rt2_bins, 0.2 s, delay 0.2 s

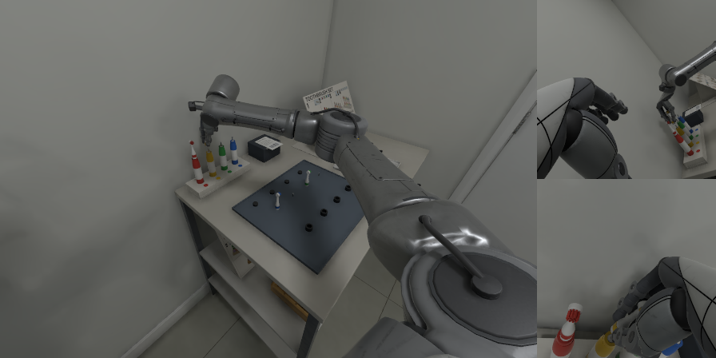R 854 -236 189, 7 18 -98, 99 -13 4, 4, tips 17 38 134, 26 60 135, 7 58 136, -11 47 60. L 561 226 369, 42 -51 -75, -44 61 -66, 104, tips 9 10 133, 25 -112 135, 6 -113 135, -11 -113 131. Base. Head -32 37. Camera 130 -46 558, 67 -42 -61, -53 -85 0

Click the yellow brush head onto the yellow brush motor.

0 128 128 127 118 126 129 255 128 128 129 128 128 128 128 128 128 128 128 128 128 128 128 128 128 128 0 128 128 128 128 128 128 128 128 128 128 128 128 128 128 128 128 128
